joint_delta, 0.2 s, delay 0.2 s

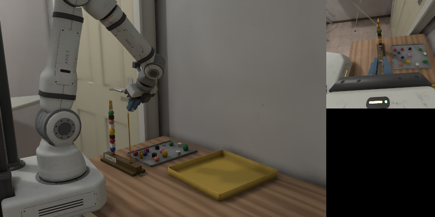R joints -6 6 132 49 59 50, 381 180 274, -15 64 -75, 98 22 0, 14. Torso joints 511. Base. Camera -159 -1109 614, 45 86 -24, 88 -47 -3

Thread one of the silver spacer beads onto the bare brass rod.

R484498504509491506497 B500500500
